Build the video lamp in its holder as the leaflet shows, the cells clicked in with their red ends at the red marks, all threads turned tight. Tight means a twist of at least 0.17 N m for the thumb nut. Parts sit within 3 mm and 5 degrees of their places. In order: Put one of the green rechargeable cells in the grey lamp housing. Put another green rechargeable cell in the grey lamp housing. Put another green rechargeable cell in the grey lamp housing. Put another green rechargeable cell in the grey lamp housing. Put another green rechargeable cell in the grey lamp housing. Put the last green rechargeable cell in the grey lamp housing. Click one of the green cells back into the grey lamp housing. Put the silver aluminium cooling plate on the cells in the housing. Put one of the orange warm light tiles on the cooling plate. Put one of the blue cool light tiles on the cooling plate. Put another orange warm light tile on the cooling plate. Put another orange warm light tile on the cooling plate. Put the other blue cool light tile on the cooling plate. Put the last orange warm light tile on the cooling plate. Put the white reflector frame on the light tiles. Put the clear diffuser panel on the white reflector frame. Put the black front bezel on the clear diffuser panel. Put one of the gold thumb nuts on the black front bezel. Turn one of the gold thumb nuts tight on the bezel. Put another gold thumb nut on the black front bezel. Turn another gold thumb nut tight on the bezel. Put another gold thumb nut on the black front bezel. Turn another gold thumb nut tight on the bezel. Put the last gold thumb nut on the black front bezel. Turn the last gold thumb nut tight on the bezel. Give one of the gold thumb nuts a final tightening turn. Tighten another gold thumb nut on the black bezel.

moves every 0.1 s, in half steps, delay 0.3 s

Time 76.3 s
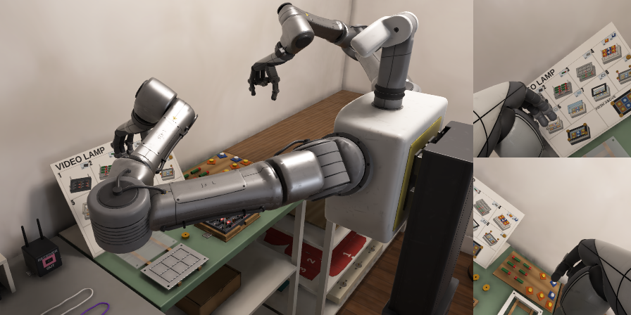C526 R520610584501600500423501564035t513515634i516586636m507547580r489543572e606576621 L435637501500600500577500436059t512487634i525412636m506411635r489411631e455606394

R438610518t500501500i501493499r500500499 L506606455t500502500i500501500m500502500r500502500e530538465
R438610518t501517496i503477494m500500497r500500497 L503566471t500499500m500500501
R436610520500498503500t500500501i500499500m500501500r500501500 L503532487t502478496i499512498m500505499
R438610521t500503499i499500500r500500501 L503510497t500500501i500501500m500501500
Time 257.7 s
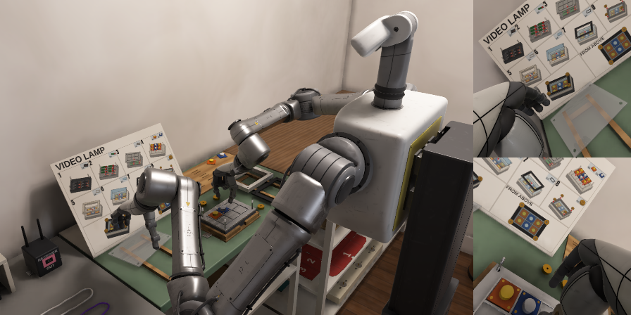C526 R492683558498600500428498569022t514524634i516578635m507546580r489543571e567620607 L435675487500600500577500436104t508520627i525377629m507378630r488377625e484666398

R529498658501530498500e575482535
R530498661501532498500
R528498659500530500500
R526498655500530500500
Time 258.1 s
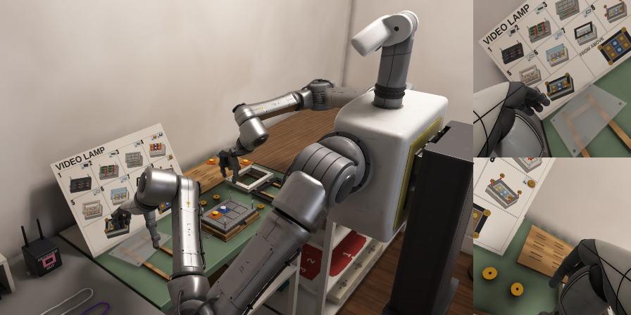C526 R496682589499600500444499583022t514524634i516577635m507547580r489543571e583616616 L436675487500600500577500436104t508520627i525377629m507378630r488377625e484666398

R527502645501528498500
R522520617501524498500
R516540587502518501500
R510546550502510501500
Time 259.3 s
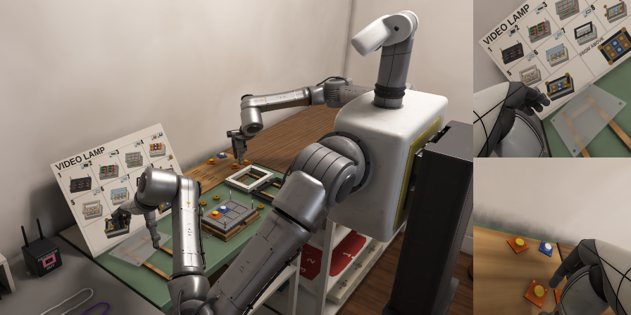C526 R504692635500600500471500596022t514524634i516577635m507547580r489543571e596616620 L436675487500600500577500436104t508520627i525377629m507378630r488377625e484666398

R500496497500502500500
hold
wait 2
R496506507t501503500i500497500
R491514516t501504500i500495500
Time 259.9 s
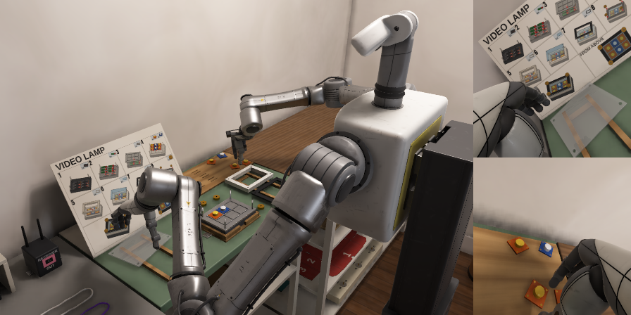C526 R504692635500600500472500596022t514524634i516577635m507547580r489543571e595616620 L436675487500600500577500436104t508520627i525377629m507378630r488377625e484666398

R488524521t501504500i500495500
R489530519t501504500i500495500
R494528510i500495500
R499518502t501503500i500495500
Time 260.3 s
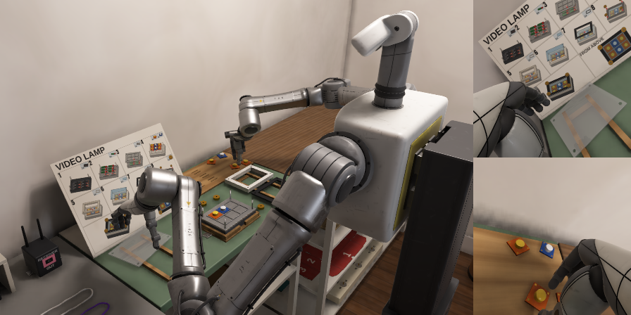C526 R502695638500600500472500596016t515527634i517573636m507547580r489543571e593618619 L436675487500600500577500436104t508520627i525377629m507378630r488377625e484666398

R503506500t500503500i500495500
Rt500503500i500494500
Rt501504500i501494500
Rt500499500i501494500
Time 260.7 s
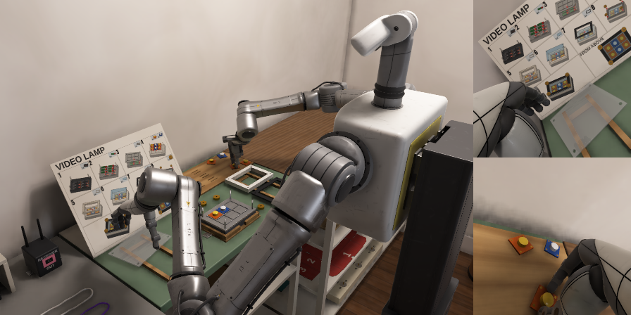C526 R500699640500600500472500596010t515531634i517568636m507547580r489543571e592620618 L436675487500600500577500436104t508520627i525377629m507378630r488377625e484666398

R501502498t500503499i501495498
R501502498t501510497i502490496m500500498r500500498
Rt502517496i503485494m500500496r500500497
Rt502519495i503482494r500500497
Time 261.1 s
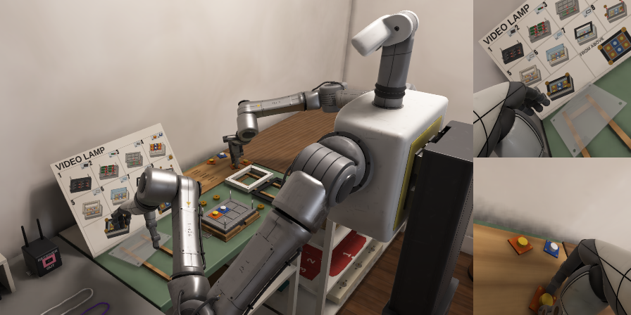C526 R500699640500600500472500596008t515530634i517563636m507547580r489543571e592620618 L436675487500600500577500436104t508520627i525377629m507378630r488377625e484666398

R503498500t502518495m500500497r500500497
R501484498t502518495i502482493m500500497r500500497
R501464496500498500500t502518495m500500497r500500497
R501432483500496500500t502518495m500500497r500500497
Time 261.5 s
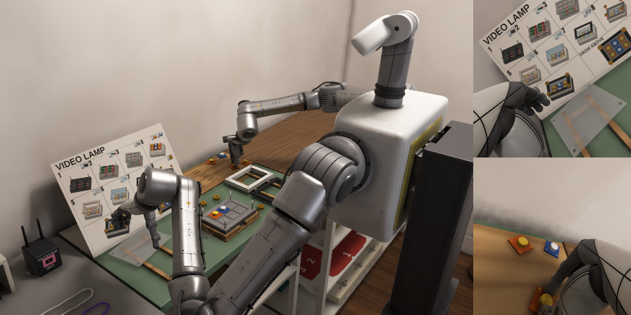C526 R500699640500600500472500596008t515531634i518564636m507547576r489543568e592620618 L436675487500600500577500436104t508520627i525377629m507378630r488377625e484666398

R501410462500492500500t502518495m500500497r500501497e509464511
R496416426500484500500t501518495m500500497r500501497
R495440391500478500500t501518495m500500497r500501497
R494466361498472499500t501518495m500500497r500501498
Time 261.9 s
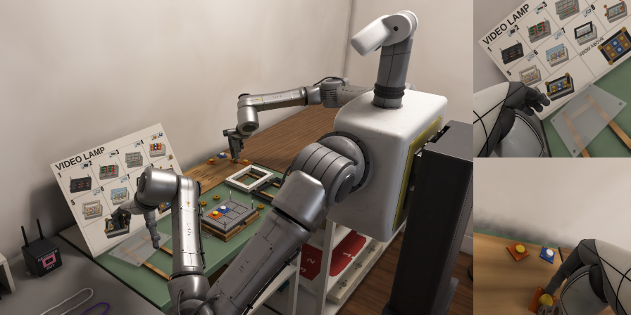C526 R500687636500600500469499595008t515531634i518564636m507547572r489544564e594614620 L436675487500600500577500436104t508520627i525377629m507378630r488377625e484666398

R492488342498468499500t501518494m500501498
R491498330498466499500t501518494m500501498r500502499
R492500329498464499500t501518495m500501499
R494500330498464499500t501518495
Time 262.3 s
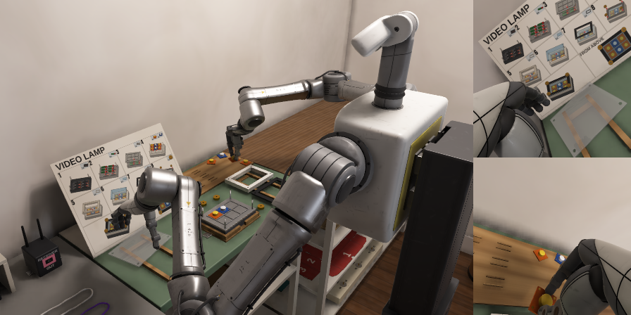C526 R499679609499600501451499587008t515531634i518564636m507547569r489545561e592611620 L436675487500600500577500436104t508520627i525377629m507378630r488377625e484666398

R493500337498466499500t501518495e429528466
R495498360498472499500t501518495
R496502390500478500500t501518495
R498520428500484500500t501518495
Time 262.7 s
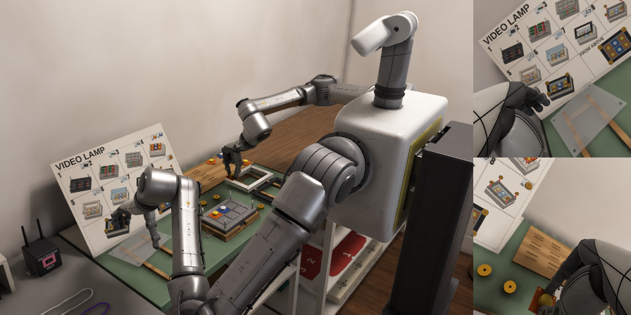C526 R497679574500600501431499572009t515531634i518564636m507548568r489547560e578615614 L436675487500600500577500436104t508520627i525377629m507378630r488377625e484666398

R501540462t501518495
R503546487497496500500t501518495
R504540498t501518495
R503522500t501518495
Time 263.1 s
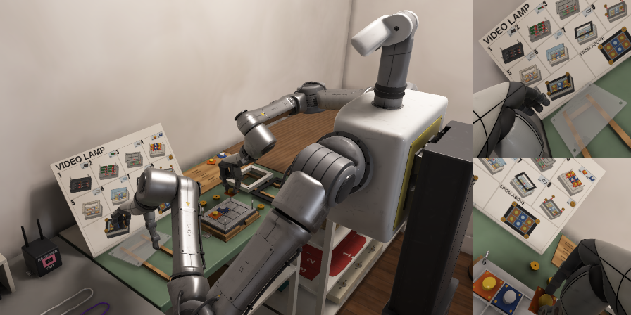C526 R496683557500600501423499564009t515531634i518564636m507548568r489547560e569620609 L436675487500600500577500436104t508520627i525377629m507378630r488377625e484666398

Rt501518495
Rt501518495
Rt501518495
Rt501518495
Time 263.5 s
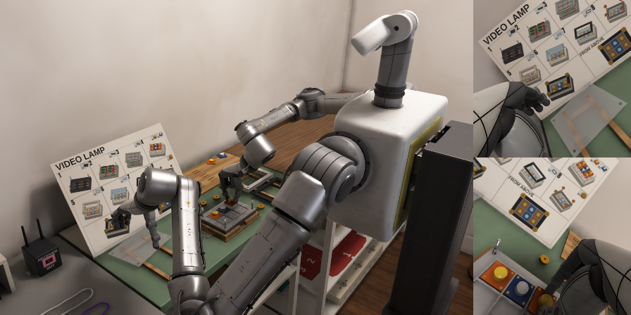C526 R496689556500600500422500563009t515531634i518564636m507548568r489547560e570623608 L436675487500600500577500436104t508520627i525377629m507378630r488377625e484666398

Rt501518495
R504498501t501518495
R506498502t501518495
Rt501518495
Rt501518495
Rt501518495
